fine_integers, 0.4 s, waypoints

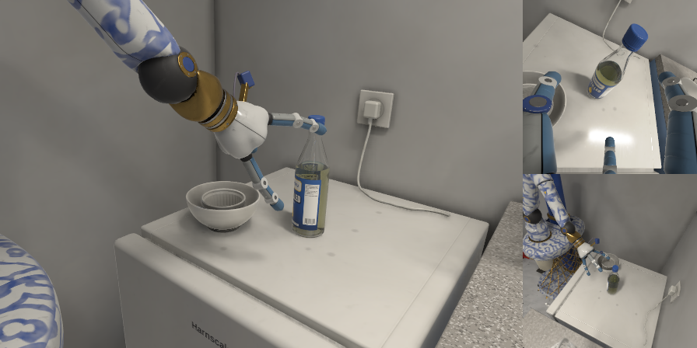R 189 548 1025, 15 79 -60, 98 -20 -1, 142, tips 0 -83 146, 71 41 147, -71 41 147. Camera 554 37 1226, -59 73 -34, 78 63 3
18936,54807,102461,-18570,-15025,-9145,14210,0,-8256,14649,7101,4131,14661,-7095,4107,14671

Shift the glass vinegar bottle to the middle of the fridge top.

21077,65116,95197,-18201,-15063,-9625,14210,0,-8308,14608,7098,4128,14665,-7068,4092,14676
